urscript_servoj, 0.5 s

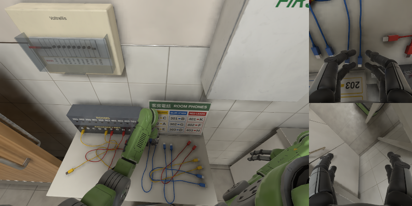R joints 66 -14 59 70 116 153 10, 242 -562 980, 0 0 -100, 77 64 0, 126, tips 18 -74 147, 18 74 147, -18 74 147, -18 -74 147. L joints -29 13 17 74 133 130 56, 482 -22 885, 0 0 -100, 26 97 0, 21, tips 18 19 147, 18 -18 147, -18 -19 147, -18 19 146. Torso joints 809. Base. Camera 111 -11 1653, 66 -7 -75, -11 -99 0
servoj([1.1563, -0.2447, 1.0328, 1.2136, 2.0292, 2.6632, 0.1748]) # right
rq_move(0) # right
set_thumb([0.018, -0.074, 0.147]) # right
set_index([0.018, 0.074, 0.147]) # right
set_middle([-0.018, 0.074, 0.147]) # right
set_ring([-0.018, -0.074, 0.147]) # right
servoj([-0.4989, 0.2193, 0.2959, 1.2872, 2.3204, 2.2683, 0.9853]) # left
rq_move(213) # left
set_thumb([0.018, 0.019, 0.147]) # left
set_index([0.018, -0.018, 0.147]) # left
set_middle([-0.018, -0.019, 0.147]) # left
set_ring([-0.018, 0.019, 0.146]) # left
set_torso([0.809])
set_base([0.000, 0.000, 0.0000])

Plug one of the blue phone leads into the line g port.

servoj([1.1563, -0.2434, 1.0321, 1.2120, 2.0292, 2.6632, 0.1748]) # right
servoj([-0.4962, 0.2230, 0.2903, 1.2867, 2.3321, 2.2529, 0.9928]) # left
rq_move(212) # left
set_thumb([0.018, 0.018, 0.147]) # left
set_middle([-0.018, -0.018, 0.147]) # left
set_ring([-0.018, 0.018, 0.146]) # left
